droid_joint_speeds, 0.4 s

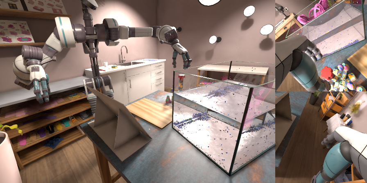R joints -3 44 13 140 38 -87 25, 448 -362 251, 0 0 -100, 100 0 0, 119, tips 21 -14 152, 30 130 154, 6 130 155. L joints 82 91 -83 117 62 -49 41, 566 519 306, 1 0 -100, -100 -8 -1, 77, tips 21 -10 153, 30 -108 155, 6 -107 154. Torso joints 555. Camera 1262 -199 470, -84 42 -34, 47 88 -7

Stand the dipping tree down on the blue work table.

[0.01, 0.00, -0.01, 0.00, 0.00, 0.00, 0.00, 0.00, 0.000, 0.000, 0.000, 0.000, 0.000, 0.000, 0.000, 0.000, 0.000, 0.08, 0.12, 0.18, 0.28, 0.12, -0.26, 0.06, 0.24, -0.001, 0.005, 0.000, 0.000, -0.006, 0.000, -0.001, -0.008, 0.000, 0.000]
